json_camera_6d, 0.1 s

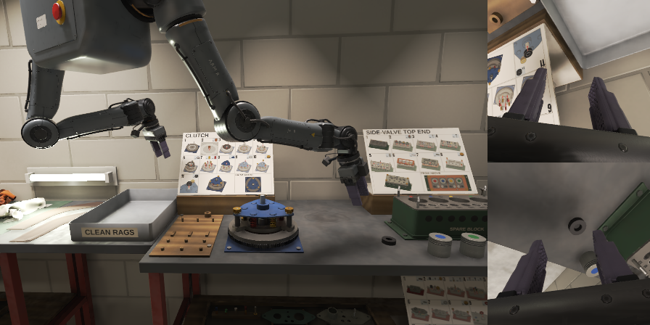R 381 112 868, 36 91 20, 64 -39 66, 57. L -353 -36 1153, 24 88 40, -75 -10 65, 52. Base. Camera 419, -2 -98 -18
{"right": {"position": [0.381, 0.112, 0.868], "rotation": [-0.684, 0.112, 0.721, 0.635, -0.394, 0.664], "gripper": 0.057}, "left": {"position": [-0.353, -0.036, 1.153], "rotation": [-0.615, 0.458, -0.641, -0.752, -0.097, 0.652], "gripper": 0.052}, "base": [0.000, 0.000, 0.000]}

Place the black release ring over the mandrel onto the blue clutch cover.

{"right": {"position": [0.411, 0.110, 0.863], "rotation": [-0.807, 0.249, 0.535, 0.424, -0.385, 0.820], "gripper": 0.057}, "left": {"position": [-0.352, -0.036, 1.153], "rotation": [-0.615, 0.458, -0.641, -0.752, -0.097, 0.652], "gripper": 0.052}, "base": [0.000, 0.000, 0.000]}
